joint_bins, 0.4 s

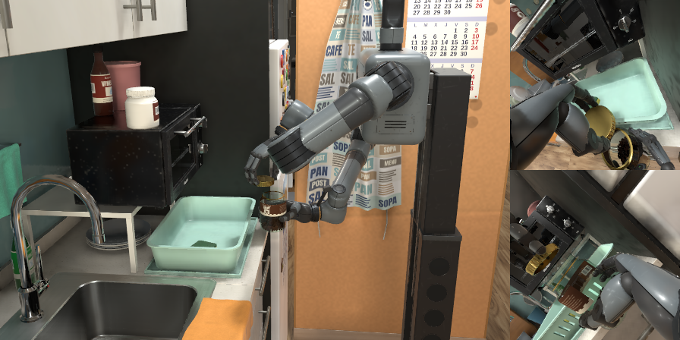R joints 0 34 -72 104 89 58 21, 388 8 72, 61 80 -1, 80 -61 0, 74, tips 15 3 124, 28 92 125, 6 94 125, -17 94 121. L joints 53 37 -82 131 24 -115 125, 415 20 201, 2 -1 -100, -88 -47 -1, 62, tips 18 -10 124, 27 -88 125, 6 -90 125, -16 -82 121. Torso joints 860. Camera 252 1530 689, 12 -95 -29, -99 -12 -2

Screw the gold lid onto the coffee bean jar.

128 128 128 129 129 128 127 158 128 128 128 128 128 128 128 128 128 128 128 128 164 121 99 131 166 129 186 126 128 128 128 128 128 128 128 128 128 128 128 128 127
